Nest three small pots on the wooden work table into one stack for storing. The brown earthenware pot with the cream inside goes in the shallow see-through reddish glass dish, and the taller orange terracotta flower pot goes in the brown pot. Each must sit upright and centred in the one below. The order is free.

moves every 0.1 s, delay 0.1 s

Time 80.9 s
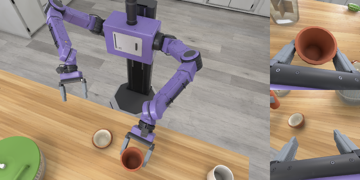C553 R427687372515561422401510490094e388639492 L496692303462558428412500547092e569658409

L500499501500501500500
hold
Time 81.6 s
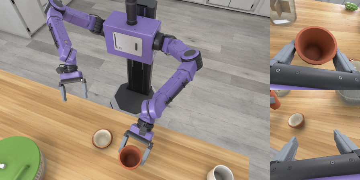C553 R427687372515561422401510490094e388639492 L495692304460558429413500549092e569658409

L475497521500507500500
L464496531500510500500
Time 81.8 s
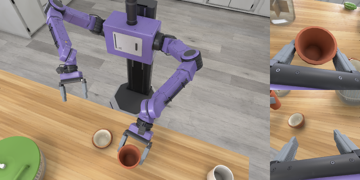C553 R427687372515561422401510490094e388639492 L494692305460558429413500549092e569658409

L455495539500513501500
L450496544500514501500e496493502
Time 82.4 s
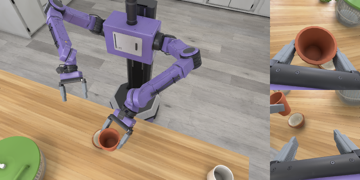C553 R427687372515561422401510490094e388639492 L473691323446558439425500566092e567655410

L470527527500509500500
L482532517
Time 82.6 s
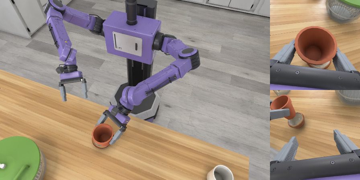C553 R427687372515561422401510490094e388639492 L465692329442558443430500572092e565656410

L491530509500503500500
L497525504
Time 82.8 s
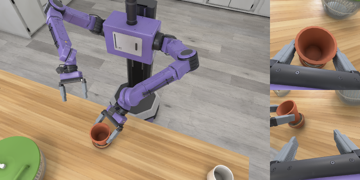C553 R427687372515561422401510490094e388639492 L461699332439558445433500574092e564657409

L499516502e498502499
L500509501
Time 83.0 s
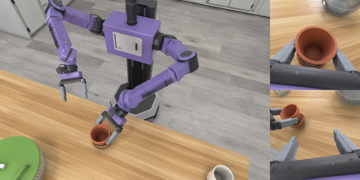C553 R427687372515561422401510490094e388639492 L460702333439558446434500575092e564659408

hold
hold
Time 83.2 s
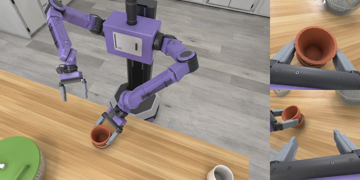C553 R427687372515561422401510490094e388639492 L460704333439558446434500575092e564659408

hold
hold
L500500500500500500510
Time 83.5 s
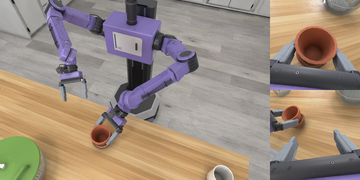C553 R427687372515561422401510490094e388640492 L460704333439558446434500575092e563658408

hold
L503499502
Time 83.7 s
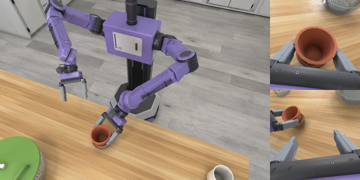C553 R427687372515561422401510490094e388640492 L460704333439558446434500575094e563658408

L508499507
L516496514
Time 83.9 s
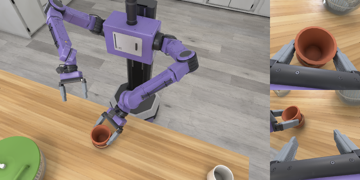C553 R427687372515561422401510490094e388640492 L461704333439558446434500575094e563658408

L523491522500499500500
L527482529500497500500
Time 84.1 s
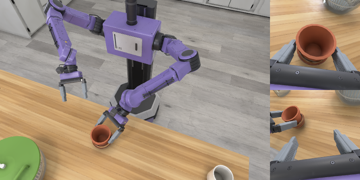C553 R427687372515561422401510490094e388640492 L463704335439558446434500575094e566658409

L526470534500495500500
L522460537500493500500e531485520
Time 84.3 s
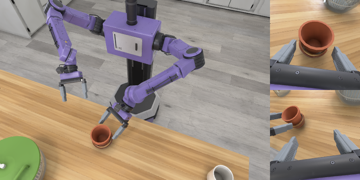C553 R427687372515561422401510490094e388640492 L467701340440557445433500574094e571656411

L519454537500491500500e527485520
L517456534500491500500e521485519
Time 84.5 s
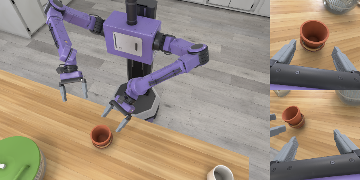C553 R427687372515561422401510490094e388640492 L471695346442557442430500571094e576653414

L514461529500492500500
L511472521
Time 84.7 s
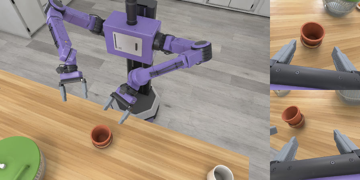C553 R427687372515561422401510490094e388640492 L474688352445557439426500567094e580651417

L506483512500497500500
hold
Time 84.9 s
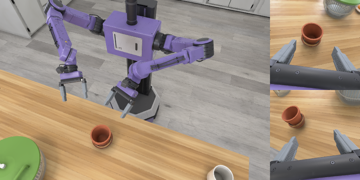C553 R427687372515561422401510490094e388640492 L475683355446557438424500565094e582649420

hold
hold
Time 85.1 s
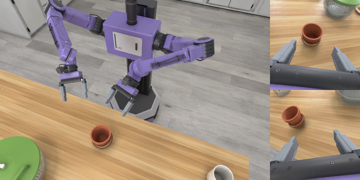C553 R427687372515561422401510490094e388640492 L476682356447557437424500565094e583648421

hold
hold
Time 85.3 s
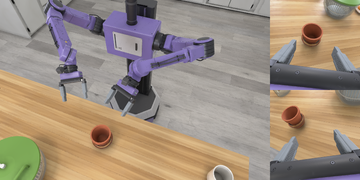C553 R427687372515561422401510490094e388640492 L476682356447557437424500565094e583648421

hold
hold
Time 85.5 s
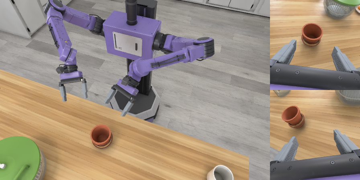C553 R427687372515561422401510490094e388640492 L476682356447557437424500565094e583648421

hold
hold
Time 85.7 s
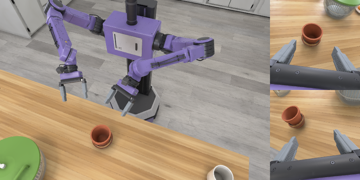C553 R427687372515561422401510490094e388640492 L476682356447557437424500565094e583648421

hold
hold
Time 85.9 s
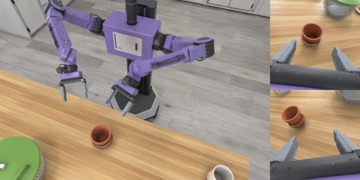C553 R427687372515561422401510490094e388640492 L476682356447557437424500565094e583648421

done
